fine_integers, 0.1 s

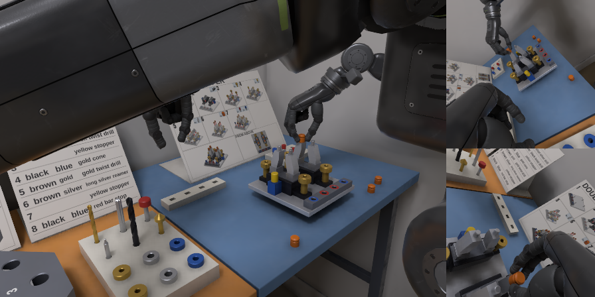R 459 -109 151, 4 5 -100, 61 79 6, 10, tips 14 32 124, 24 57 125, 5 57 125, -10 43 56, -22 42 51. L 360 264 251, 0 1 -100, -26 96 0, 14, tips 15 -26 124, 15 -67 126, 6 -43 74, -10 -40 66, -21 -39 59. Base. Camera -147 421 425, 84 -42 -36, -46 -89 -4
45926,-10861,15126,10126,29462,924,1002,1378,3205,12355,2417,5719,12508,544,5696,12503,-1047,4303,5594,-2194,4176,5126,36022,26378,25071,-4182,31119,78,1367,1478,-2643,12425,1511,-6717,12586,647,-4302,7363,-992,-4010,6601,-2120,-3922,5916,0,0,0

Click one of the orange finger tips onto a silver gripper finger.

45861,-10905,14790,10140,29502,873,1192,1375,3191,12341,2398,5783,12496,544,5896,12503,-1068,4330,5553,-2119,4085,5209,36035,26375,25076,-4182,31125,67,1369,1486,-2572,12427,1444,-6619,12559,637,-4316,7356,-997,-4001,6597,-2052,-3853,5851,4,-13,-2
